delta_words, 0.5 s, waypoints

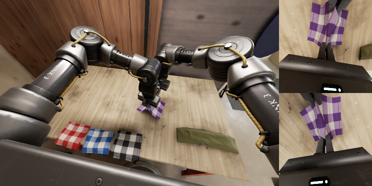R 112 540 434, -8 99 -14, -85 0 52, 6. L 58 539 345, 9 99 14, 85 0 -52, 4. Base. Camera 1451, 0 77 64, 100 0 0

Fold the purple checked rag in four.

R right 5 up 43 near 21 cw 6 open 1 L left 3 up 43 near 14 cw 6 tipleft 1 close 4 B500500500
